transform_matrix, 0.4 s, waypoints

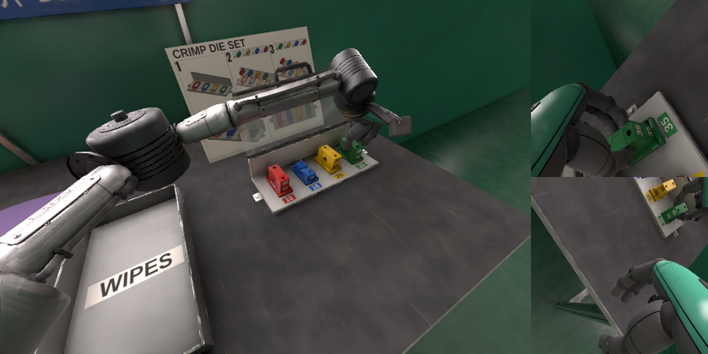R 399 -382 114, -5 -27 -96, 50 83 -25, 47, tips 15 16 124, 24 78 126, 6 78 125, -10 40 66, -22 39 59. L 645 -114 54, 22 12 -97, -62 79 -4, 20, tips 13 -28 124, 24 -62 126, 6 -63 126, -10 -43 56, -22 -41 51. Base. Head 12 28. Camera 225 19 340, 67 18 -71, 20 -98 -7
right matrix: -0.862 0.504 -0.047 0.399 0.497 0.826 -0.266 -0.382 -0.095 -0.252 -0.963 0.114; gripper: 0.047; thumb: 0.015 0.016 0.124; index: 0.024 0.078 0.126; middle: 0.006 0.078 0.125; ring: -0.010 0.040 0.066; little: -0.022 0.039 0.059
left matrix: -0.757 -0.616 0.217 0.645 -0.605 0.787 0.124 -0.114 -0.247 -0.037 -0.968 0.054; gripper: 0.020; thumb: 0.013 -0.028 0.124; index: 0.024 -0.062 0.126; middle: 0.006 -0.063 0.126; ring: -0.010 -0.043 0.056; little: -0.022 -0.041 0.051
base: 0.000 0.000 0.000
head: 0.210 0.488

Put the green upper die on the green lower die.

right matrix: -0.862 0.505 -0.045 0.400 0.498 0.826 -0.265 -0.382 -0.097 -0.251 -0.963 0.114; little: -0.021 0.039 0.060
left matrix: -0.758 -0.616 0.215 0.644 -0.604 0.787 0.125 -0.115 -0.246 -0.035 -0.969 0.056; gripper: 0.028; thumb: 0.014 -0.022 0.124; index: 0.024 -0.069 0.125; middle: 0.006 -0.070 0.126; ring: -0.010 -0.043 0.058; little: -0.022 -0.041 0.052
base: 0.000 0.000 -0.001
